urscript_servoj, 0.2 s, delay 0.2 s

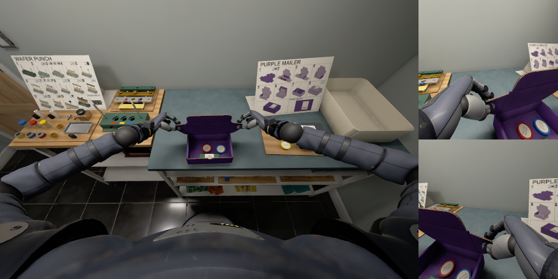R joints 50 61 -79 110 23 -16 94, 531 -136 1033, 11 69 -72, 98 3 18, 0, tips 15 40 124, 22 52 125, 9 52 125, -10 40 63, -21 39 57. L joints 32 59 -59 114 27 -23 83, 523 140 1033, 16 -67 -72, -98 -4 -18, 0, tips 16 -39 124, 27 -50 125, 8 -51 124, -10 -40 64, -21 -39 57. Torso joints 849. Base. Head 0 57. Camera 121 0 1547, 54 0 -84, 0 -100 0
servoj([0.8657, 1.0600, -1.3716, 1.9236, 0.4012, -0.2838, 1.6369]) # right
rq_move(255) # right
set_thumb([0.015, 0.040, 0.124]) # right
set_index([0.022, 0.052, 0.125]) # right
set_middle([0.009, 0.052, 0.125]) # right
set_ring([-0.010, 0.040, 0.063]) # right
set_little([-0.021, 0.039, 0.057]) # right
servoj([0.5610, 1.0263, -1.0220, 1.9819, 0.4677, -0.4098, 1.4569]) # left
rq_move(255) # left
set_thumb([0.016, -0.039, 0.124]) # left
set_index([0.027, -0.050, 0.125]) # left
set_middle([0.008, -0.051, 0.124]) # left
set_ring([-0.010, -0.040, 0.064]) # left
set_little([-0.021, -0.039, 0.057]) # left
set_torso([0.849])
set_base([0.000, 0.000, 0.0000])
set_head([-0.0013, 0.9958])

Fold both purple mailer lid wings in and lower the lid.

servoj([0.5665, 1.0133, -1.0834, 2.0273, 0.1218, -0.5040, 1.8582]) # right
set_thumb([0.019, 0.072, 0.107]) # right
set_index([0.019, 0.035, 0.117]) # right
set_middle([0.005, 0.037, 0.116]) # right
set_ring([-0.010, 0.040, 0.059]) # right
set_little([-0.020, 0.040, 0.054]) # right
servoj([0.3149, 0.9311, -0.7979, 2.0775, 0.1736, -0.6026, 1.6744]) # left
set_thumb([0.019, -0.071, 0.107]) # left
set_index([0.019, -0.036, 0.119]) # left
set_middle([0.005, -0.037, 0.116]) # left
set_ring([-0.010, -0.040, 0.059]) # left
set_little([-0.021, -0.039, 0.054]) # left
set_base([0.000, 0.000, 0.0003])
